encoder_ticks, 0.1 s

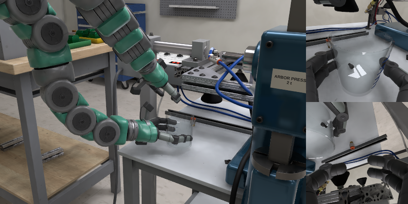R joints -18 18 -3 19 -44 5 -15, 854 31 129, 66 3 -75, 14 98 16, 33, tips 0 -26 129, 12 25 131, -12 24 131. L joints -26 23 12 27 -12 -24 82, 823 -36 42, 93 -30 -23, -31 -95 0, 74, tips 0 49 145, 12 -42 147, -12 -42 147. Camera 191 -585 445, 65 68 -35, 72 -69 0
1845,2257,2010,2261,1551,2105,1878,33,0,-26,129,12,25,131,-12,24,131,1751,2306,2182,2350,1911,1779,2982,74,0,49,145,12,-42,147,-12,-42,147

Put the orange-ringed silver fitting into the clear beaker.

1820,2291,2021,2216,1588,2145,1884,32,0,-25,129,12,24,130,-12,24,131,1751,2306,2182,2350,1911,1779,2983,59,0,43,145,12,-36,146,-12,-36,147
